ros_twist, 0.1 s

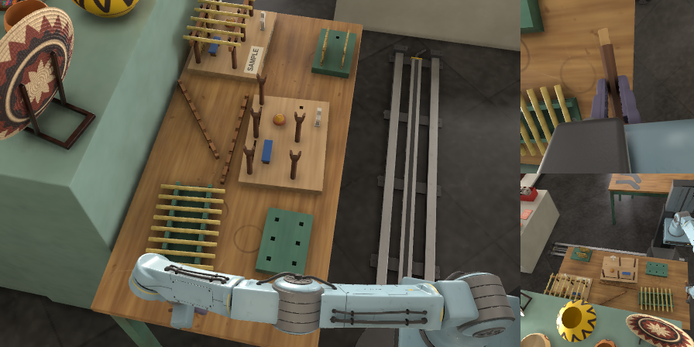R 667 67 88, -49 -6 -87, -13 99 1, 15. Base. Camera 453 406 1294, 10 -52 -85, -98 -19 0

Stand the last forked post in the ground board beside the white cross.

twist: {linear: {x: 0.001, y: 0.000, z: 0.208}, angular: {x: 0.00, y: 0.00, z: 0.00}}
gripper: {position: 0.000}
cmd_vel: {linear: {x: 0.000, y: 0.000}, angular: {z: 0.00}}
